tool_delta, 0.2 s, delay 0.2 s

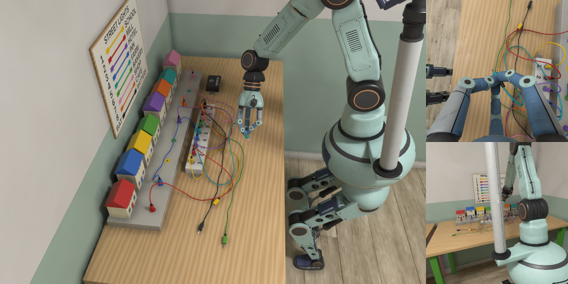R 105 877 969, -11 85 -52, -88 16 45, 1, tips 0 -4 142, 10 2 144, -11 3 144. Base. Camera 1790, -1 69 72, 100 2 0

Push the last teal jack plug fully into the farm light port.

R431555422488491460530t500516489i462486464m537486466 B500500500
